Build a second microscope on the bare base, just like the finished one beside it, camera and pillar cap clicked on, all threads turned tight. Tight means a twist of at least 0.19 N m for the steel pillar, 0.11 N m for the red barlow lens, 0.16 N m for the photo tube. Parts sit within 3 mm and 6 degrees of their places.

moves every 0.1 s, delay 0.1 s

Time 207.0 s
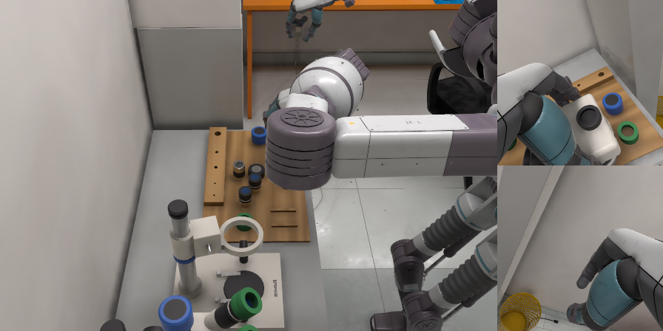C544 R547713621483599503403483516015t522533654i523583655m509555593e694665633 L535724522502599517598501482093t525499654i534385654m509386654e527641401

L497504499501551500500e512483455
L498504499501549500500t499457497e511477470
L498503499501542499500e508473485
L497503499500533499500
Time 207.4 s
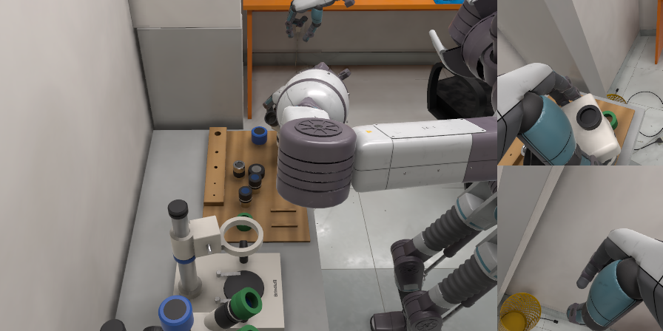C544 R547713621483599503403483516015t522533654i523583655m509555593e694665633 L534724522512599512565501424093t526499654i534385654m509386654e531630388

L498503499500526499500e504471508
L498503499500523499500e505463518
L498503499500522499500
L497503500500520500500
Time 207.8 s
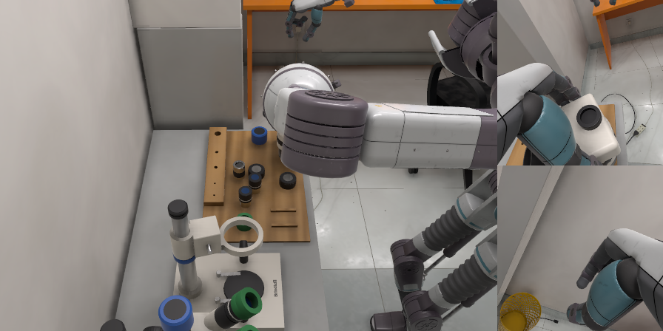C544 R547713622483598503403483516015t522533654i523583655m509555593e694665633 L534724522515599507534501406093t525499654i534385654m509386654e533616393

L497503501499519501500e497508504
L497503501499518501500t498457497e492542487
L498503500500518500500
L498503499501518500500
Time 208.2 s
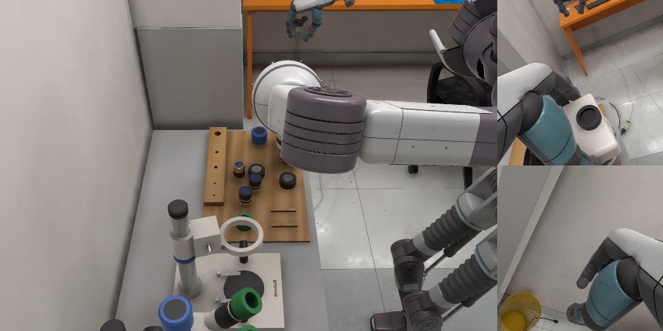C544 R547713622483599503403483516015t522533654i523583655m509555593e694665633 L534724522516599502509501400093t525499654i534385654m509386654e531626391

L499503500500522500500
L499504502500528500500
L500504503500533500500e493545516
L499504502500539501500t497457497e493536528
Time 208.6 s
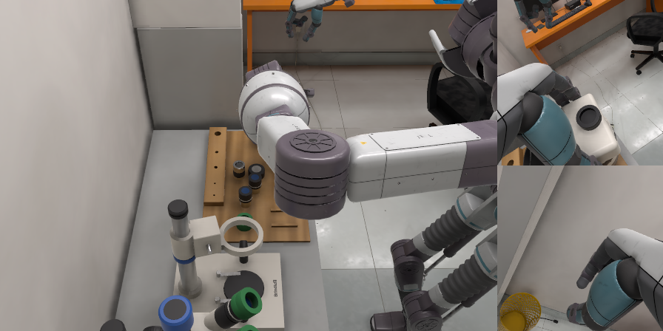C544 R547713621483599503403483516015t522533654i523583655m509555593e694665633 L534724522516599496472501404093t525499654i534385654m509386654e529645392

L500504503500545501500e492530541
L500504503499550501500e492524552
L501505503499552501500e494515558
L501505502499552501500t499457497e497506559
